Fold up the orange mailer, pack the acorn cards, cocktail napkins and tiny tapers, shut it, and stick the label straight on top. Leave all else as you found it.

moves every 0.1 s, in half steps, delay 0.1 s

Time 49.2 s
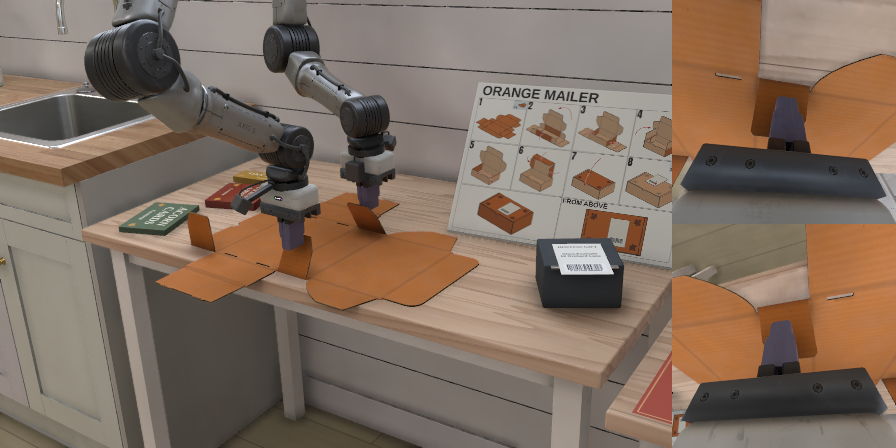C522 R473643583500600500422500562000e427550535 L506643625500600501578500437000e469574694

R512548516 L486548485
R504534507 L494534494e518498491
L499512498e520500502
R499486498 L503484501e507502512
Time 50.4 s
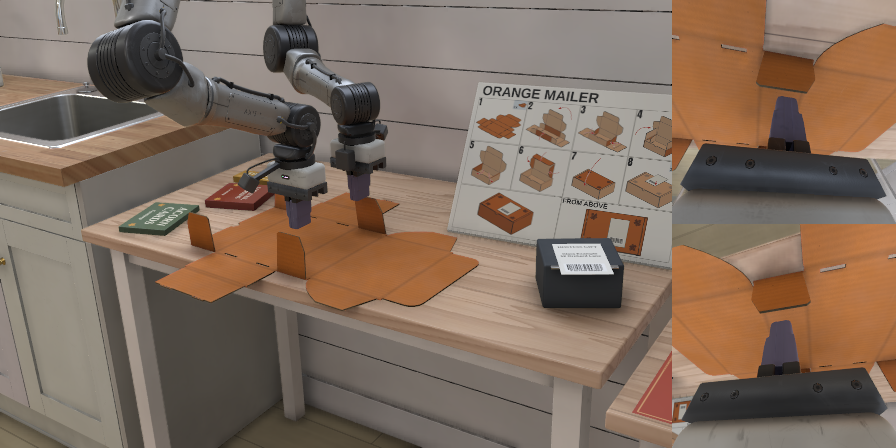C522 R475634588500600500422500562000e427550534 L502635621500600500578500437000e468574695

R422510564 L426552522500500500540
R417510567 L425554520500500500540
R416510566 L430554520500500500540
R418510565 L453548512500500500540
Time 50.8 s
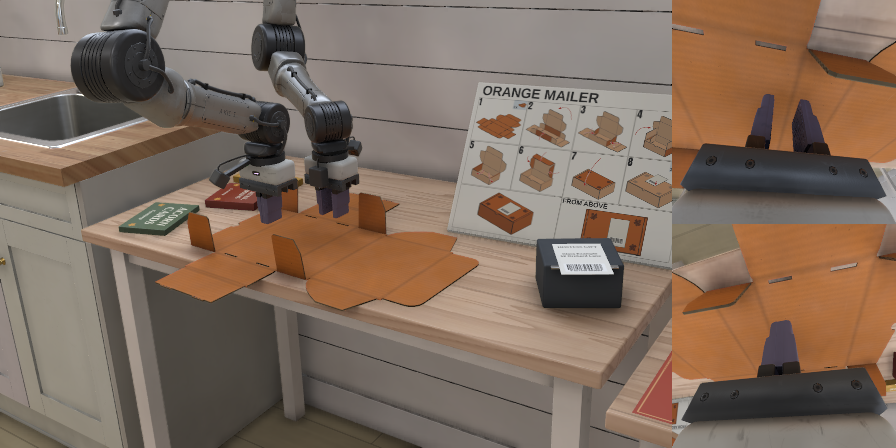C522 R457636602500600500422500562000e416553543 L486647626500600500578500437034e459574699

R419508566e460510541 L478540506500500500540
R420508565 L496534500498500501533
R420510565 L500532500
R417510567 L500520500
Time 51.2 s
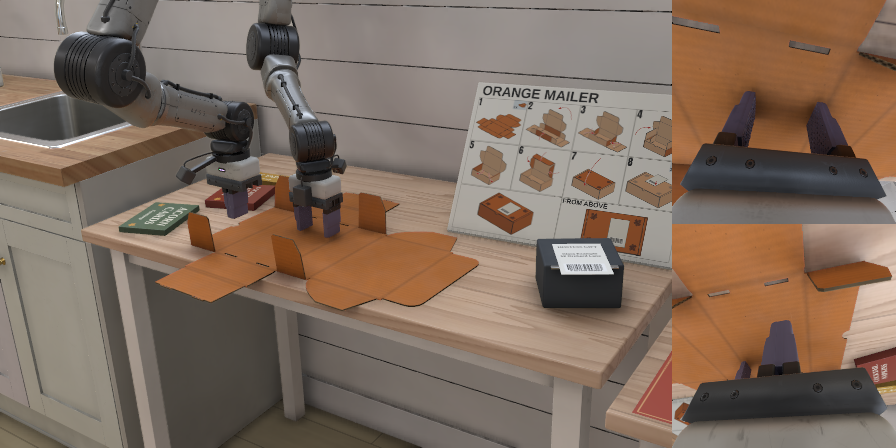C522 R442638614500600500422500562000e409554550 L481654627500600500578500437065e459574698

R417510563
R414514551
R419520533
R441526499
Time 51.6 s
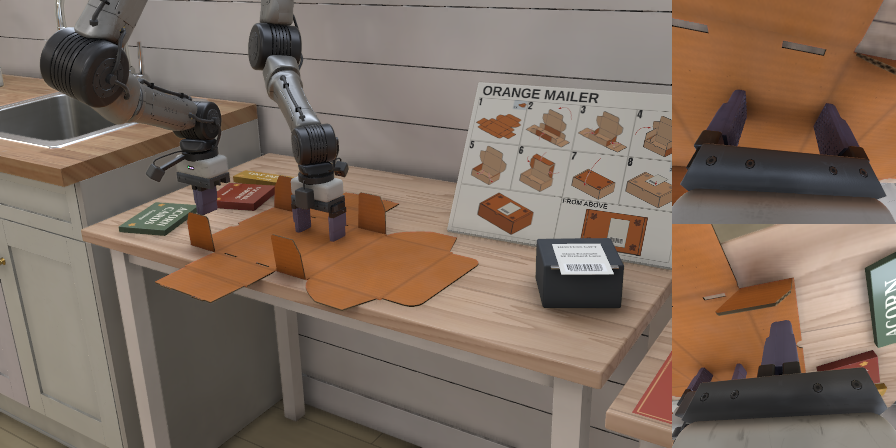C522 R423641628500600500422500562000e398554562 L482655626500600500578500437079e460574697

R464524473
R498508462
R521486466e516492465
R534472472e519492462
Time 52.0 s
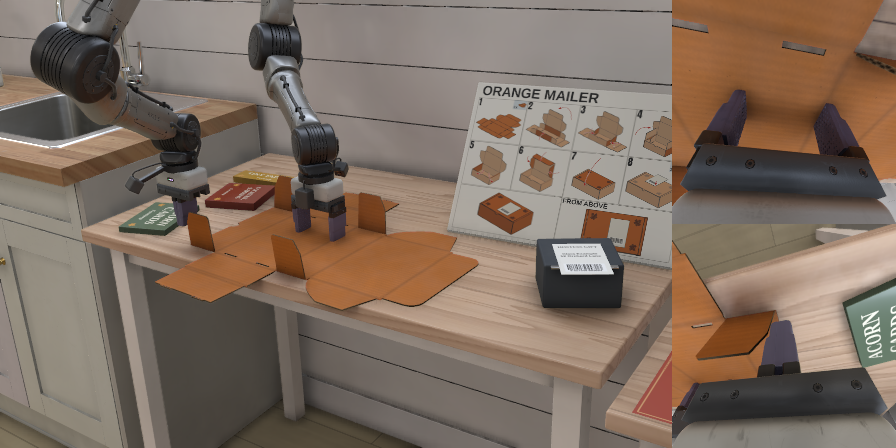C522 R417645624500600500422500562000e398553559 L482655626500600500578500437079e460574697

R540468466
R545474463
R544482464
R527492479
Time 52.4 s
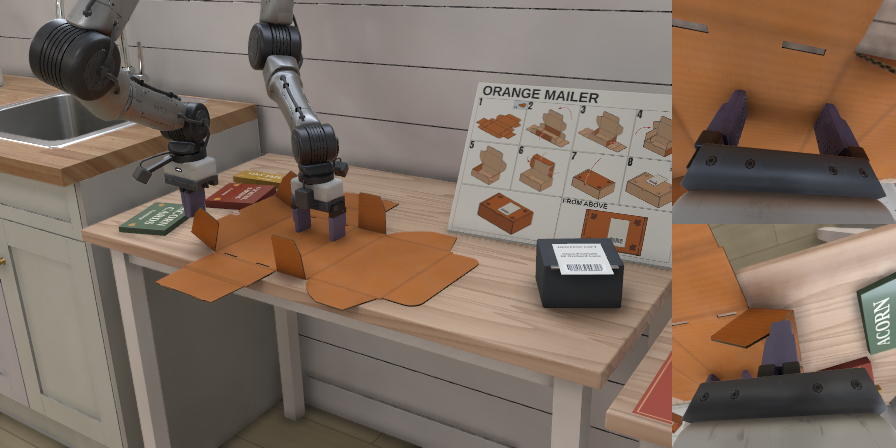C522 R423638619499600501422498563000e400550552 L482655626500600500578500438079e460573697

R504502500
R483516537
R475524567499500498540
R496524566498500497540
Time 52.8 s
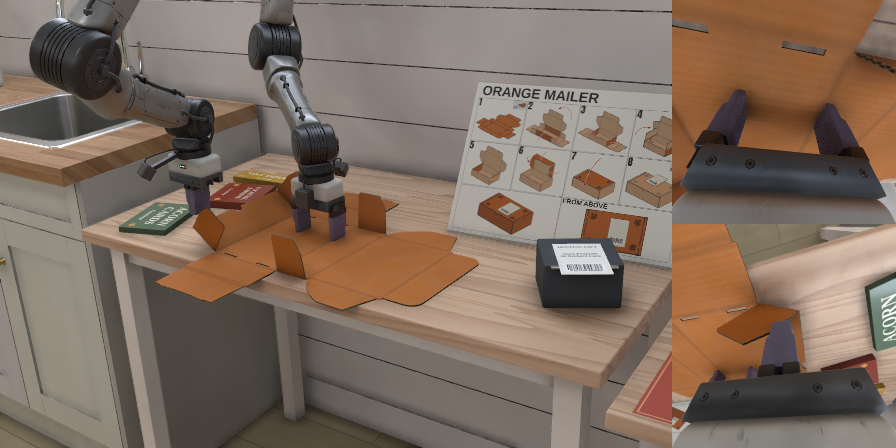C522 R424638622499600500422500563000e400552557 L482655626500600500578500438079e460574697

R519518550497500495540
R540520541494500494540
R547522546494500494537
R543520544496500493500
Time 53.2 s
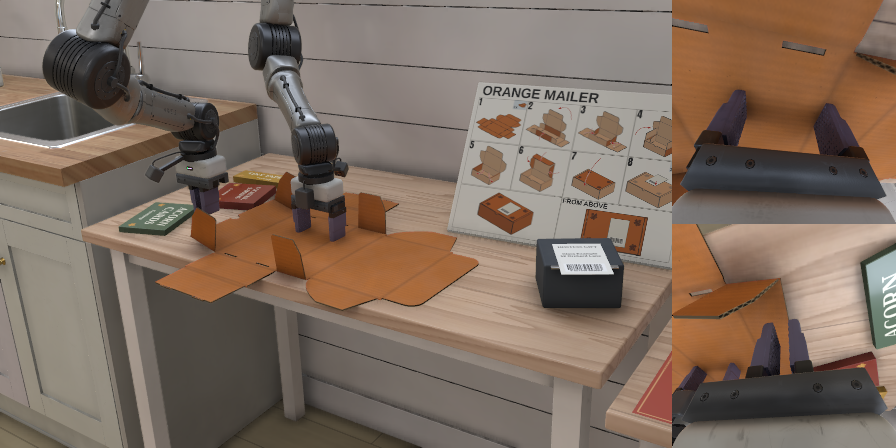C522 R427642631503600498422504563018e401557565 L482655626500600500578500438079e460574697

R529514532497500495500
R515508517
hold
hold
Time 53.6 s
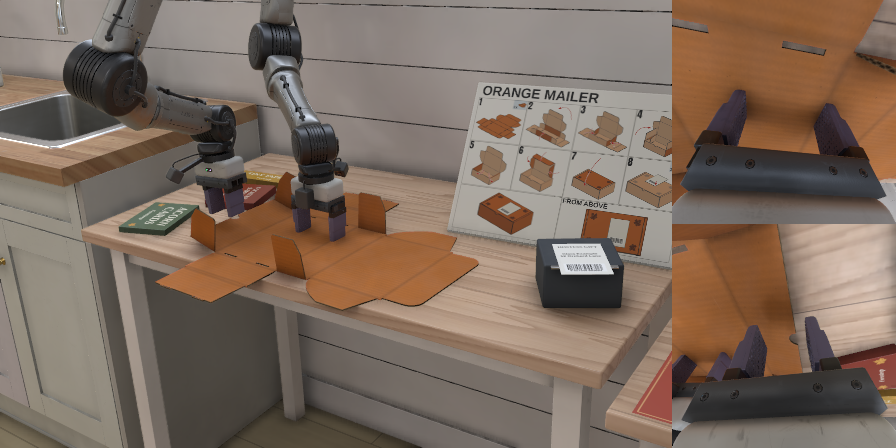C522 R435645638506600495422508563046e404562573 L482655626500600500578500438079e460573697

hold
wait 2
R494500501
R493500500
hold
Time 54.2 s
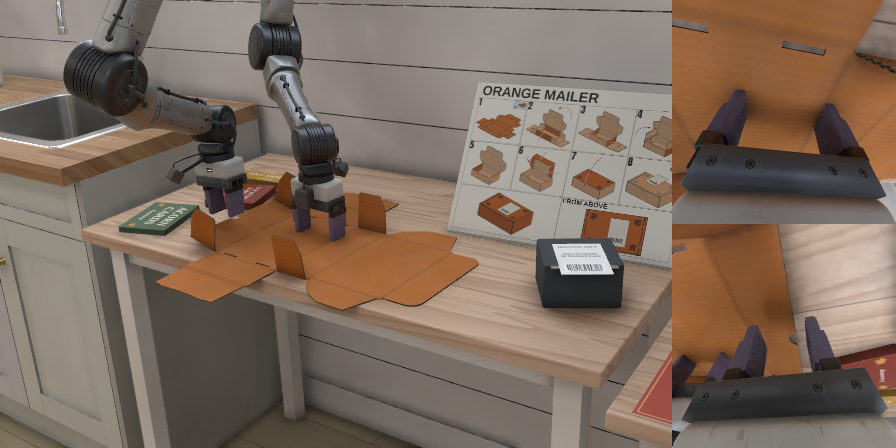C522 R434646638506600495422508563046e404562573 L482655626500600500578500438079e460574697

hold
hold
R496512498
R497524495500498500500
R500528493
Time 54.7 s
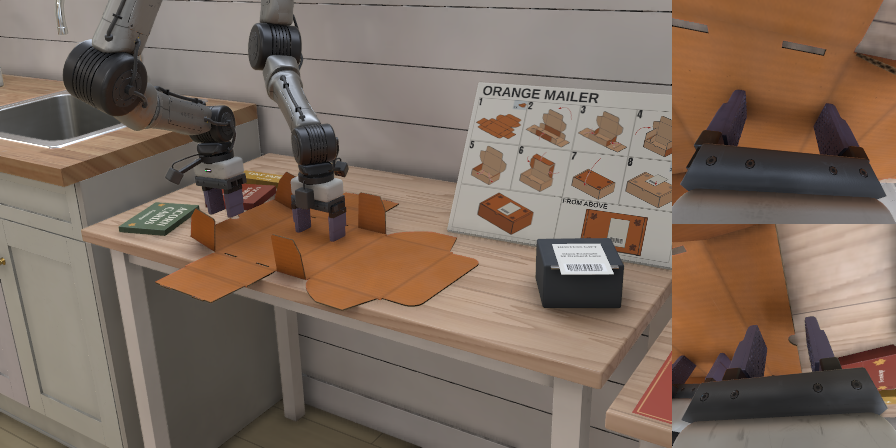C522 R434647638506600495422508562046e404562574 L482655626500600500578500438079e460574697

R500524493
R503520493e515508498
R505518492
R507510493
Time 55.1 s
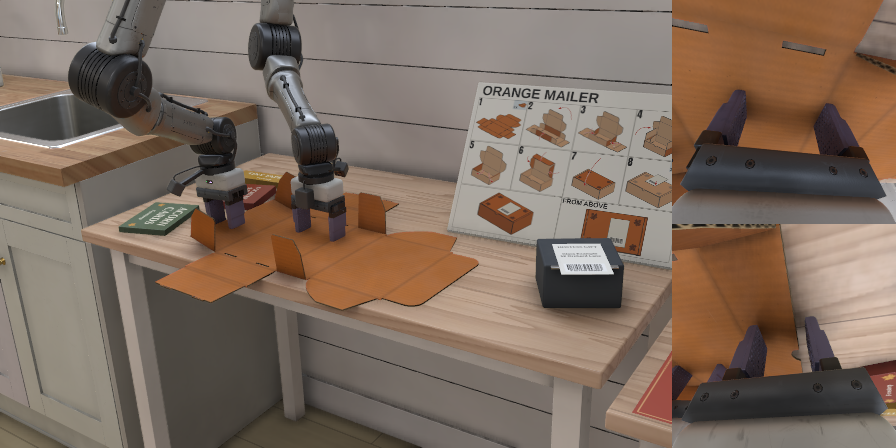C522 R435652636506600495422508562046e407563573 L482655626500600500578500438079e460574697

R507498493
R509484492501500502500
R508474490502500503500
R513470487502500503500
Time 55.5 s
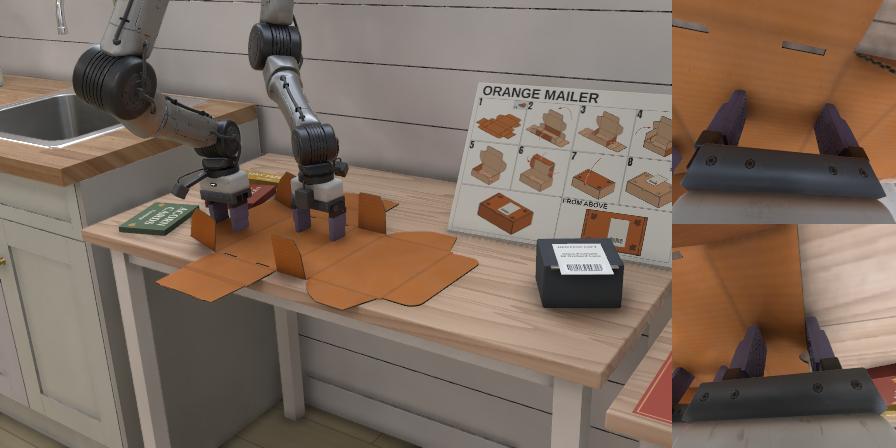C522 R437651635505600496422507562047e407563571 L482655626500600500578500438079e460574697

R517468482502500503500
R524468478505500504500
R528470476505500504462
R526478477502500503500
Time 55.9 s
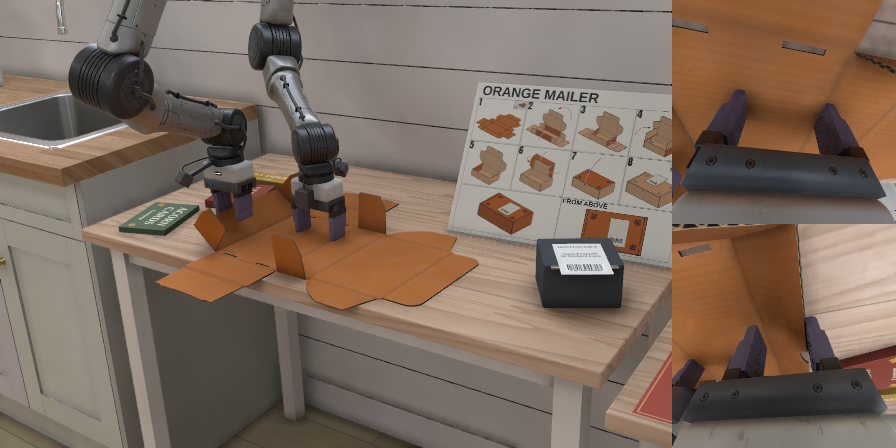C522 R440644632501600499422502562047e408562565 L482655626500600500578500438079e460574697

R521486480501500502500
R517496482
R517502485
R517508485
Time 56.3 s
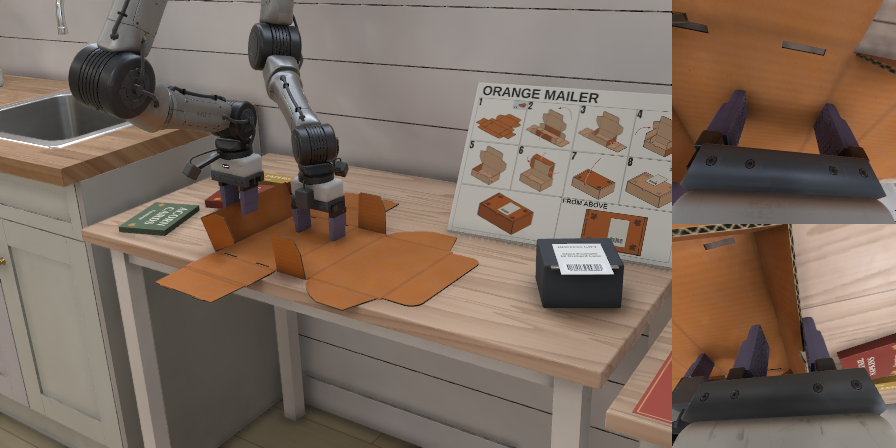C522 R443641630499600501422499562031e410561563 L482655626500600500578500438079e460574697

R510510489499500498473
R503508493
R500508496
hold
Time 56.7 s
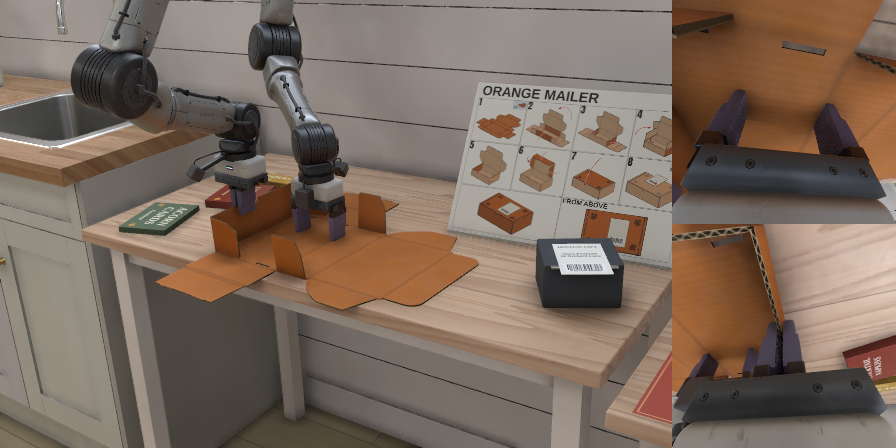C522 R445642628500600501422499562003e410561562 L482655626500600500578500438079e460574697

hold
L498496504500500500511
L506476501
L532464487
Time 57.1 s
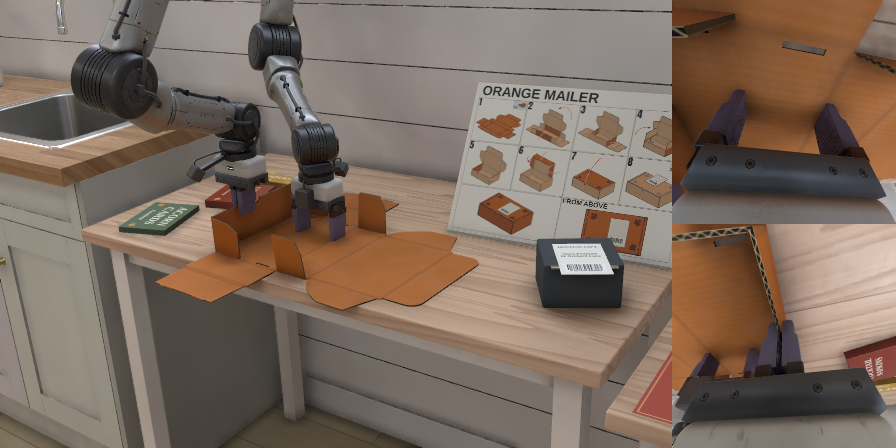C522 R445642628500600500422500562003e410561562 L482654627500600500578500438080e460574698

L560466475
L575472470
L573476474
L567482494
